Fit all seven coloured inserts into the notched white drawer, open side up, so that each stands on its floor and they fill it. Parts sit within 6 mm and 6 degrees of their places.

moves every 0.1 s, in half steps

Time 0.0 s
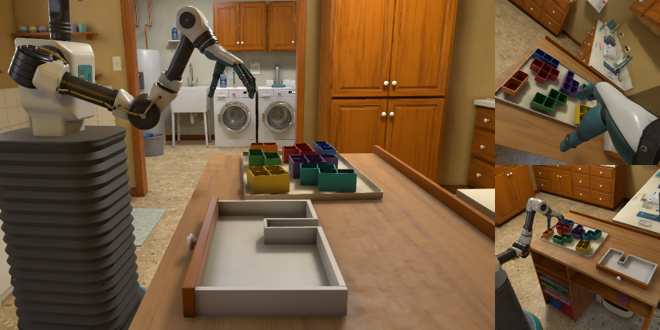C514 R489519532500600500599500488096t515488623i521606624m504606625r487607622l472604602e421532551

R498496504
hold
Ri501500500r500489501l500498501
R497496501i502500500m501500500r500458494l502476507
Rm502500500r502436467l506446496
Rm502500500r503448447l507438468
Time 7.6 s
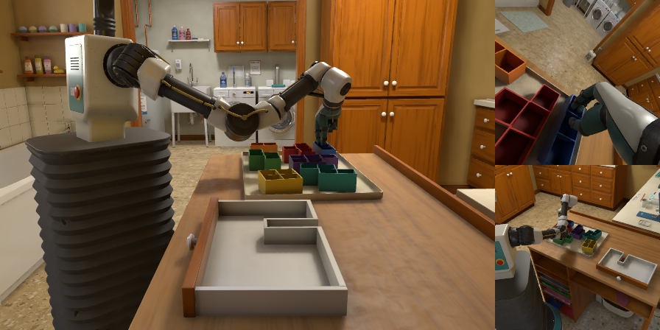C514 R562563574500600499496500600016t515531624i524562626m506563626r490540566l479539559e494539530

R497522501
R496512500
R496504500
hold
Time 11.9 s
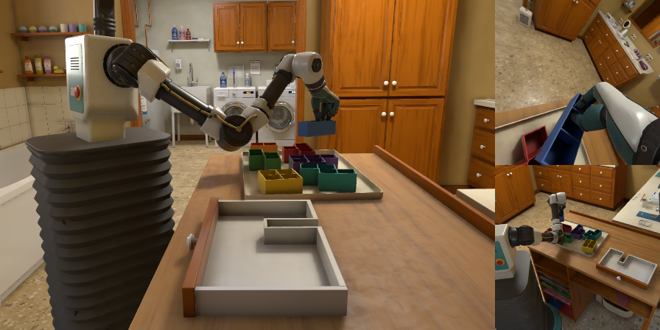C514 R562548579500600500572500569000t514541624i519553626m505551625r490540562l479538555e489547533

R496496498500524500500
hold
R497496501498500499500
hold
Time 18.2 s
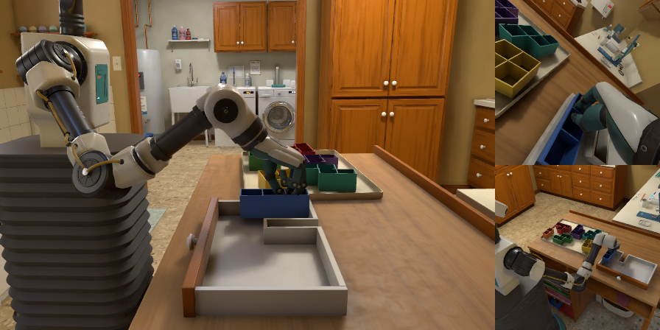C514 R519564437506600506599493512000t514541624i519553626m505551625r490540562l479538555e424554448

R498508504500498500500
R498508504
R497508503
R497504503
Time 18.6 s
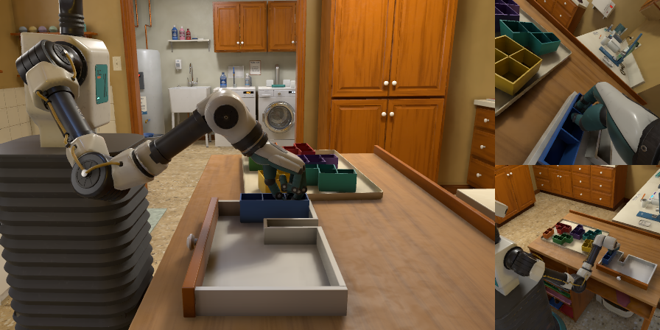C514 R519567437506600506599493513000t514541624i519553626m505551625r490540562l479538555e423555448

R498500504
R498496504
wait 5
Rt502518493i500489496m500492496l500499500
Rt500503499i500498499m500499499l500499500
Rt500498500i500502500m500502500l500501500
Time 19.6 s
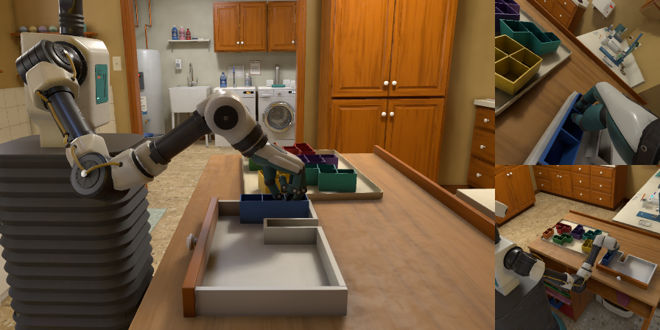C514 R519567438506600506599493513000t514540624i519553626m505551625r490540562l479537555e423555448

Rt500497500i499504500m500504500l500501500
Rt501493500i499510501m500508500r500500501l500501501
Rt501490500i502510499m500510500r500500502l500500502
Rt501494500i504506499m501507500
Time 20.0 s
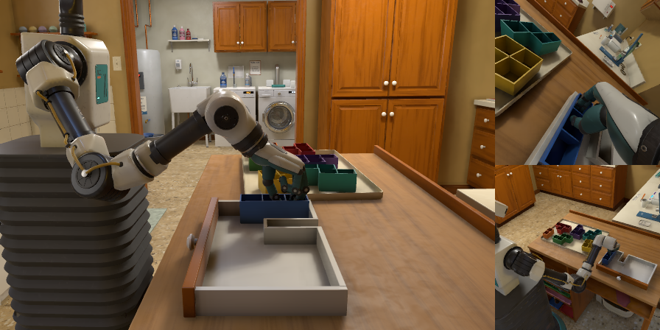C514 R519567438506600506599493513012t515534624i518561626m505559625r490540562l479538556e423555448

Ri503502499r500500502l501500502
R497492501i503500500r500500502
R499480502i502500500r500500502l500500502
R498464504i503500500
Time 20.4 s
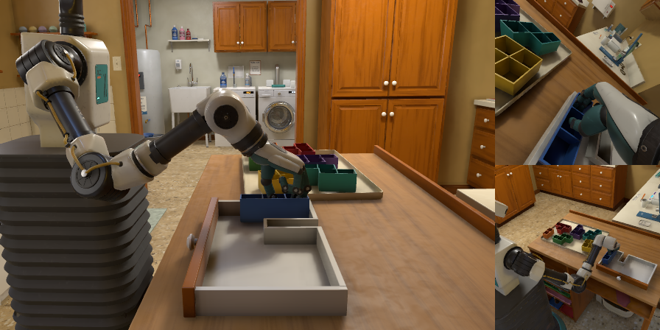C514 R519566438506600506599493513017t515531624i523563625m506562625r490540565l479538558e423555448

R498448504i502500500
R493442501497496503500l500501501
R484440497490488509500
R480448496486474511500i499500500
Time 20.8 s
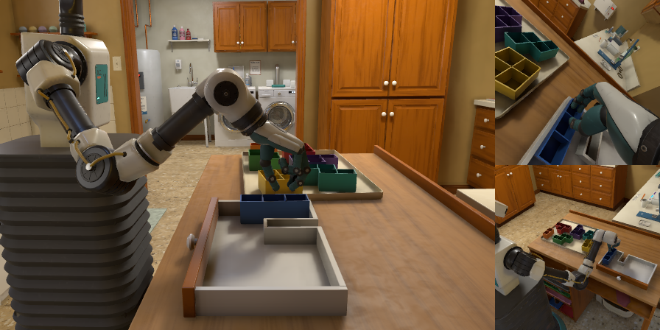C514 R518556437504600503599496517017t515531624i525563625m506562625r490540566l478539559e427551447

R486468498490454507500
R494486499497440503500
R498496499500434500500
R499496502501436498500
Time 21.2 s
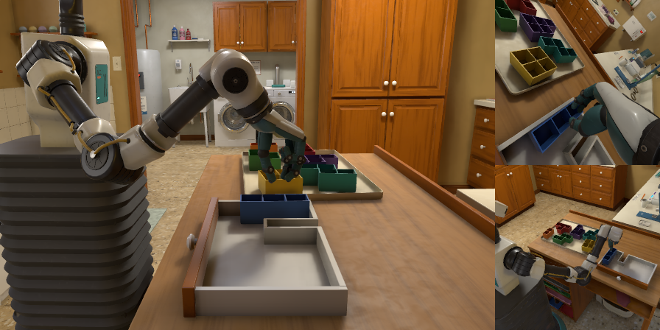C514 R516552436500600499586500551017t515531624i523563625m506562625r490540566l478539559e432544444

R498496504500446500500
R497496503500462500500
hold
R497496503
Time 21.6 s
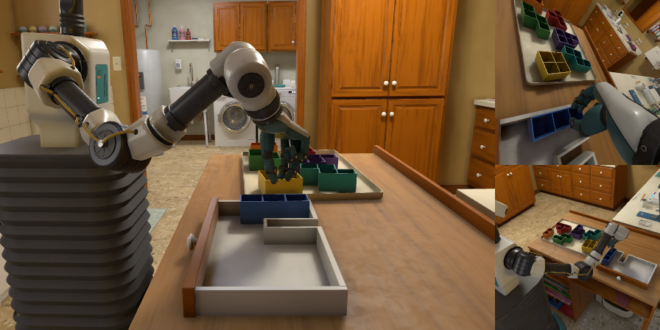C514 R516552437500600500568500573017t515531624i523563625m506562625r490540566l478539559e436539444

R497494503500500500500
hold
hold
B500500504
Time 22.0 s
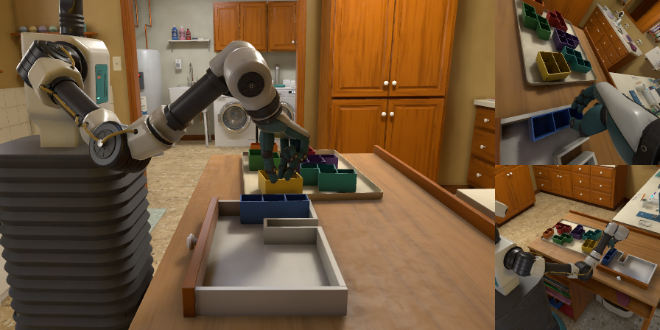C514 R516552437500600500568500574017t515531624i523563625m506562625r490540566l478539559e436538444

B500500513
B500500525
B500500536
B500500546
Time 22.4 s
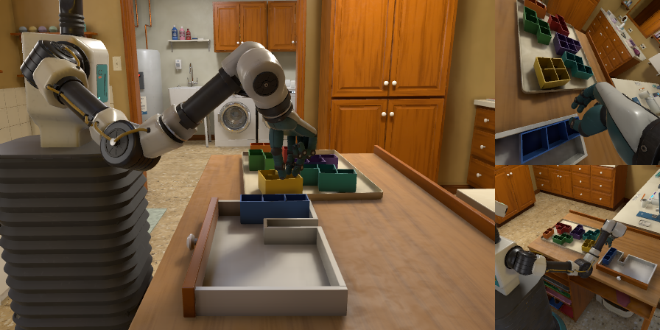C514 R522552446500600500563500578017t515531624i523563625m506562625r490540566l478539559e442538449

B500500556
B500500564
B500500571
B501500577
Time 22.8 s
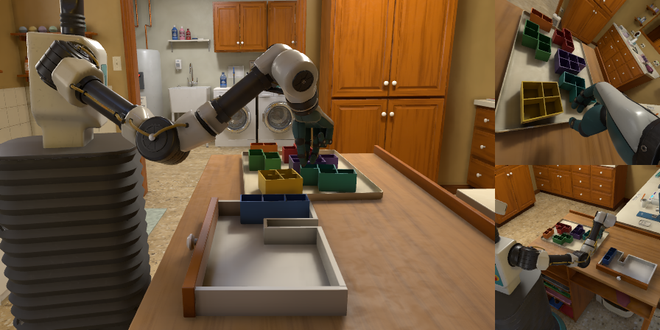C514 R536552474500600500548500588017t515531624i523563625m506562625r490540566l478539559e456538462

B501500581
B500500583
B500501583
R496496500 B500501581
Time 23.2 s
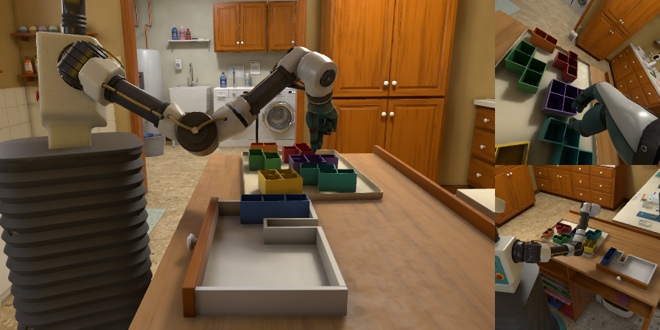C514 R546552514500600500526500597017t515531624i523563625m506562625r490540566l478539559e472538484

B500500577
B500500573
B500500566
B500500559
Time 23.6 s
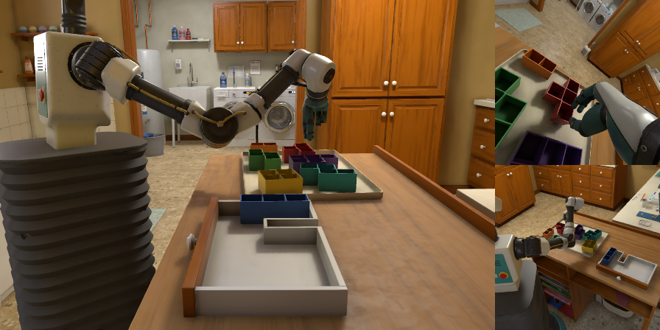C514 R547552551500600500505500600017t515531624i523563625m506562625r490540566l478539559e481538506

B500500550
B500500541
B500500530
B500500519
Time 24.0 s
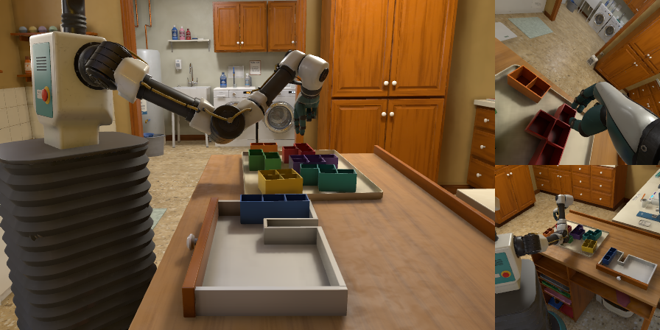C514 R544552572500600500493500600017t515531624i523563625m506562625r490540566l478539559e484538519

hold
hold
hold
hold
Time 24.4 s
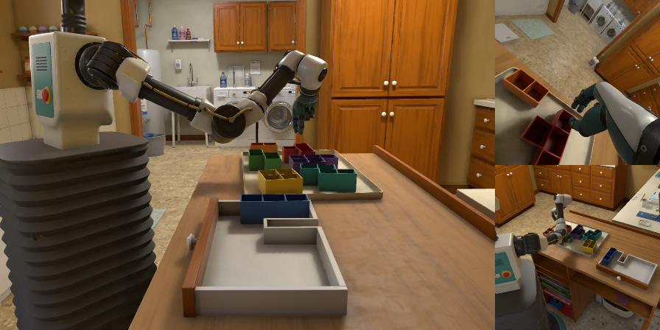C514 R543552575500600500491500600017t515531624i523563625m506562625r490540566l478539559e484538521

hold
hold
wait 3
R499506487500502500500
R503516473500504500500
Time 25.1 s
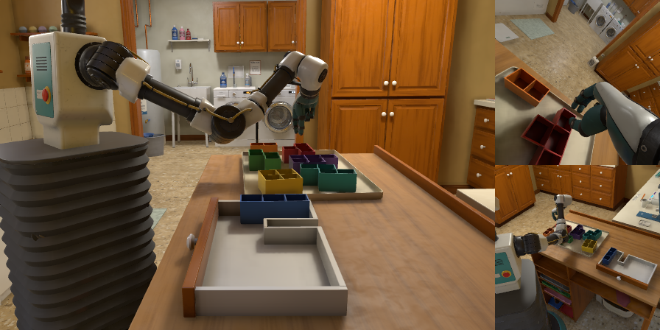C514 R544554573500600500492500600017t515531624i523563625m506562625r490540566l478539559e484539520

R505524463500506500500
R504526465500506500500
R502532477
R497536492
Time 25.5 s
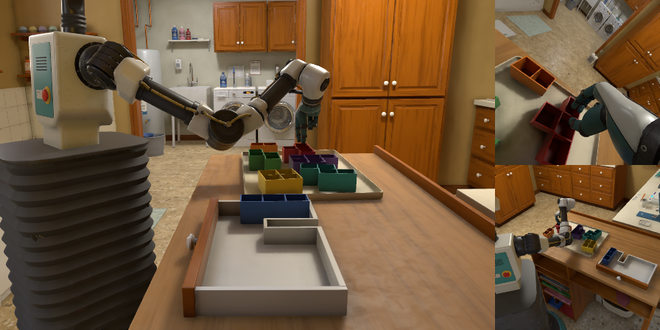C514 R545560567500600500495500600017t515531624i523563625m506562625r490540566l478539559e483541513

R496536500
R497530501
R498522499
R498516499
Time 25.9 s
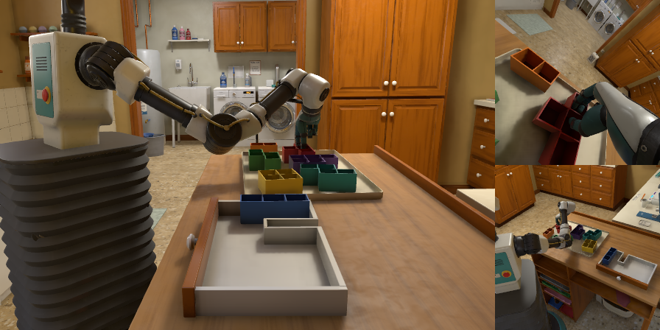C514 R545566568500600500495500600017t515531624i523563625m506562625r490540566l478539559e481544512

hold
R496500500
hold
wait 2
Rt500504500i500495500m501496500
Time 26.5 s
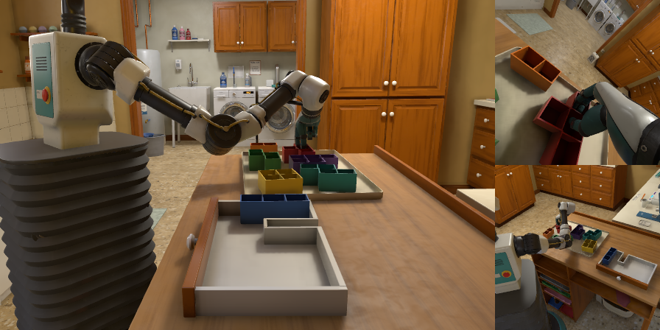C514 R545567568500600500495500600016t515531624i523563625m506562625r490540566l478539559e481544512

hold
Ri500495500
Rt500503500i500495500m500496500
Rt500503500i500495500m500496500
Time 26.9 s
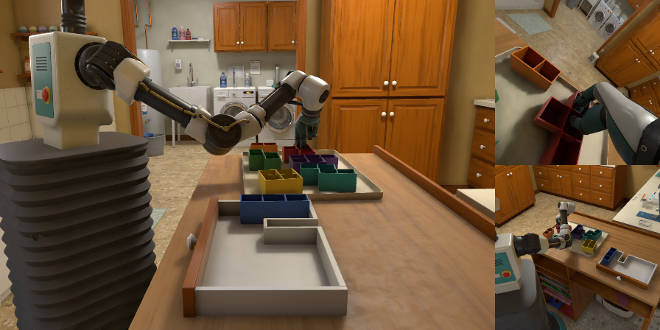C514 R545567568500600500495500600006t515535624i524556626m507557625r490540566l478539559e481544512

Rt500503500i500495500m500496500
Rt500503501i500495500m500496501
Rt500503500m500496500
Rt500504500i500499499m500496500
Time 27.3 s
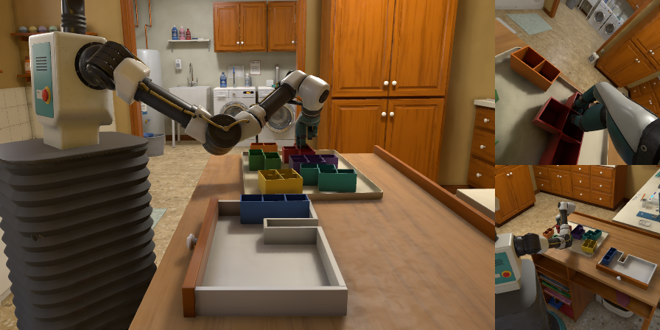C514 R545567568500600500495500600000t515538625i524552626m507553626r490540566l478539559e481544512

Rt500507497i499496498m499497498
Rt502518493i497491496m499493496r500501498l501500498
Rt503528487i496485494m498488493r500500497
Rt504529485i496484493m499487492l501501497
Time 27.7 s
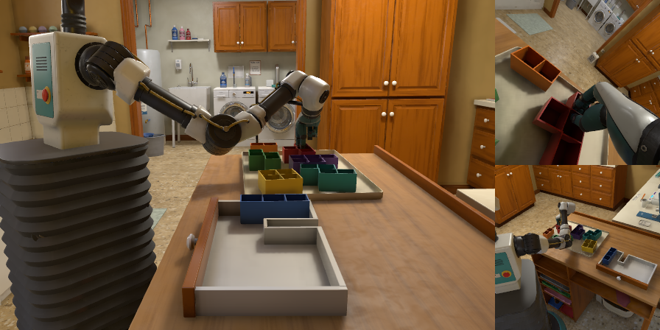C514 R545567568500600500495500600000t515540624i523551625m504552625r490540564l479539558e481544512

Rr500500498l501499496
hold
hold
Rt505528486
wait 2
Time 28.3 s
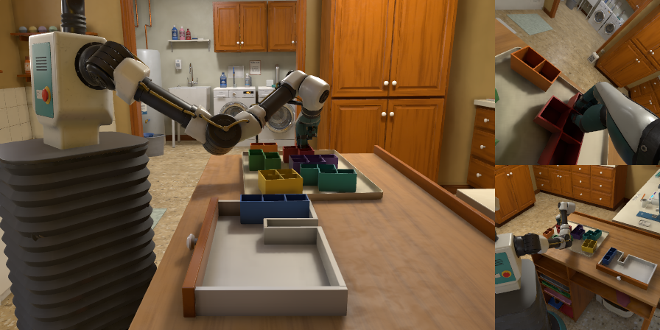C514 R545567568500600500495500600000t514540623i521551625m502551624r490540562l479538554e481544512

hold
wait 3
R497486501
R497474501
R496456500
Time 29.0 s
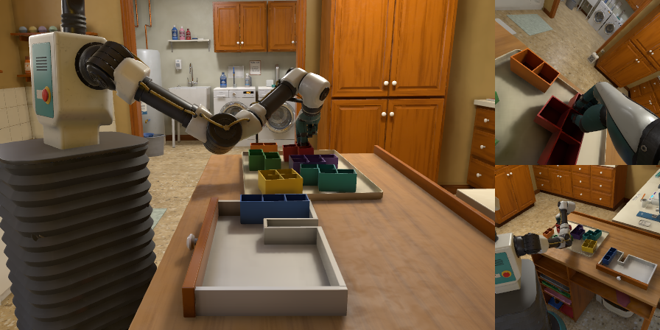C514 R545565568500600500495500600000t514540623i521551625m502550624r490540562l479538554e481544512

R496442498
R498432499
R500434504500502500500
R508446527500510500500
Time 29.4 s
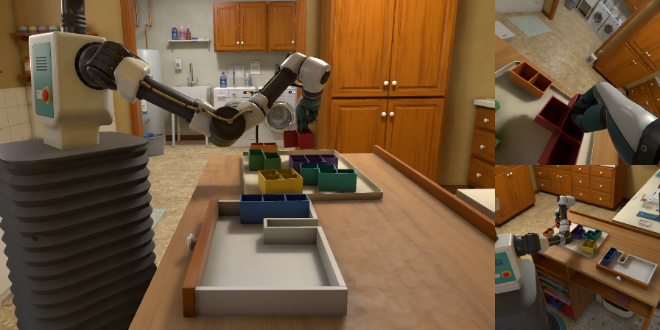C514 R545553568500600500496500600000t514540623i521551625m502550624r490540562l479538554e484539513

R517462556500520500500
R523474573500530500500
R521478571498538499500
R513484545498552499500
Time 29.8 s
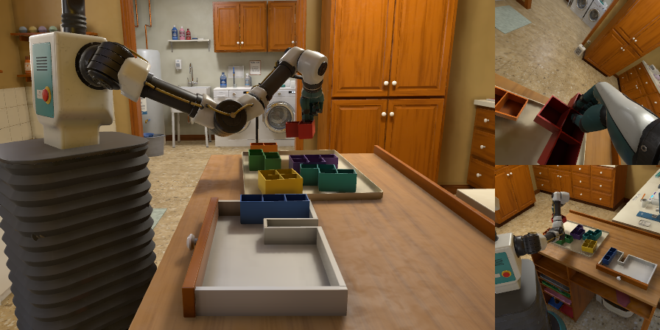C514 R550548582499600500518500598000t514540623i521551625m502550624r490540562l479538554e484535528

R504490517501566498500
R498496499501574498500
R496498498501574498500
R497496501498574499500
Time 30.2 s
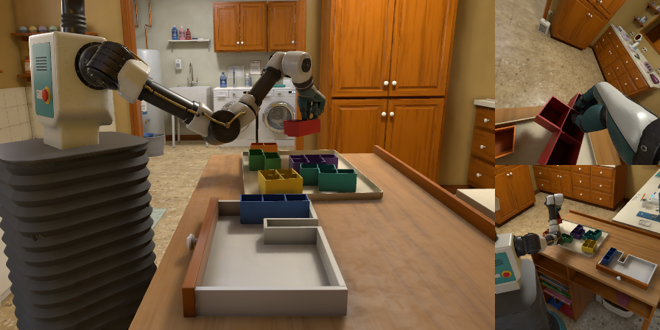C514 R551548582500600500563500577000t514540623i521551625m502550624r490540562l479538554e479543531

R497496503498574499500
R497496503498574499500
R496498500498574499500
R496498498500574500500
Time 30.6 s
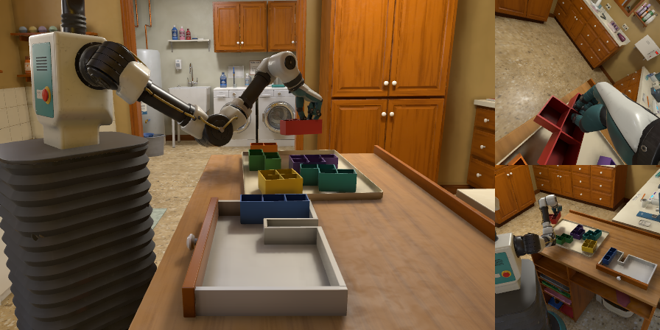C514 R551548582500600500594500535000t514540623i521551625m502550624r490540562l479538554e473546540

R496496498498574499500
R498496499498574499500
R497496501498574499500
R497498501497576501500
